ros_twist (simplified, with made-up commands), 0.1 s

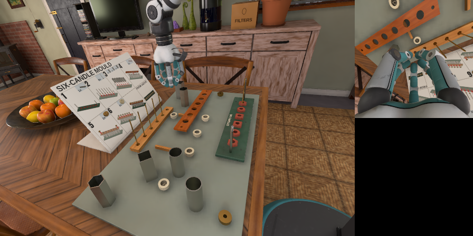R 702 4 178, -1 0 -100, 94 34 -1, 18, tips 0 -17 147, 17 -5 147, 10 14 147, -10 13 147, -16 -5 147. Base. Camera 275 525 455, 52 -64 -56, -82 -56 -12

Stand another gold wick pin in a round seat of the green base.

twist: {linear: {x: 0.127, y: 0.109, z: -0.033}, angular: {x: 0.01, y: 0.01, z: 0.30}}
gripper: {position: 0.018}
thumb: {thumb_x: 0.000, thumb_y: 0.000, thumb_z: 0.000}
index: {index_x: 0.000, index_y: 0.000, index_z: 0.000}
middle: {middle_x: 0.000, middle_y: 0.000, middle_z: 0.000}
ring: {ring_x: 0.000, ring_y: 0.000, ring_z: 0.000}
little: {little_x: 0.000, little_y: 0.000, little_z: 0.000}
cmd_vel: {linear: {x: 0.000, y: 0.000}, angular: {z: 0.00}}
